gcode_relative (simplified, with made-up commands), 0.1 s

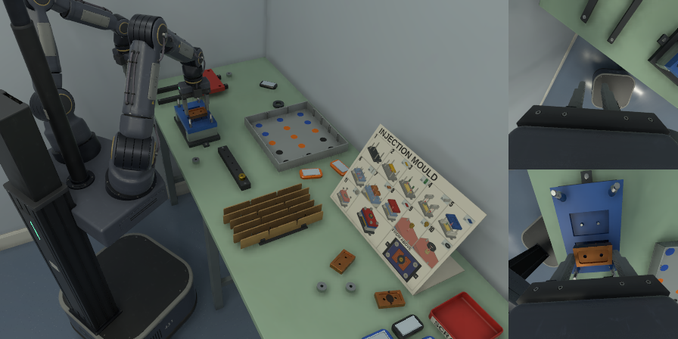R 474 -57 116, 0 0 -100, 87 -48 0, 72. L 442 271 156, 0 -1 -100, 0 -100 1, 30. Base. Camera -502 -1065 1058, 59 44 -67, 60 -80 0

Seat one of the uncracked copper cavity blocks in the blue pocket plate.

T1 G91 G1 X-0.3 Y0.4 Z-3.8 A-0.2 B-0.1 C0.0 S61.5
